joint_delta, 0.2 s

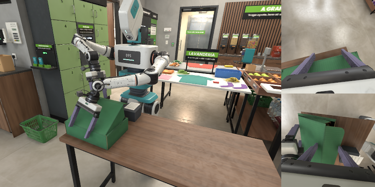R joints 113 17 -113 93 112 -58 -27, 484 14 181, 11 25 -96, -99 -8 -14, 88. L joints 79 13 -85 57 68 -59 -132, 695 52 79, 44 -19 -88, -3 -98 20, 114. Torso joints 406. Base. Camera 1123 663 558, -81 -46 -36, -50 87 2

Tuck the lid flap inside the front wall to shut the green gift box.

R505501488522467527526512 L498499500498501501499501 B500500500
